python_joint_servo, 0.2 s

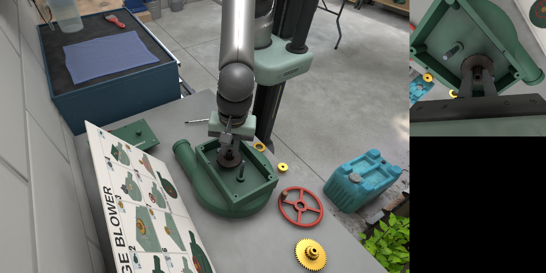R joints -37 47 15 84 -14 51 6, 451 436 124, 0 0 -100, 77 -64 0, 17. Torso joints 584. Camera 704 757 629, -32 -59 -74, -87 50 -2
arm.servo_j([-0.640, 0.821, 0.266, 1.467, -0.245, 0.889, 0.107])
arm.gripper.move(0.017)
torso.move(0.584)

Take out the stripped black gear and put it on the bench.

arm.servo_j([-0.628, 0.770, 0.277, 1.461, -0.232, 0.944, 0.094])
arm.gripper.move(0.000)
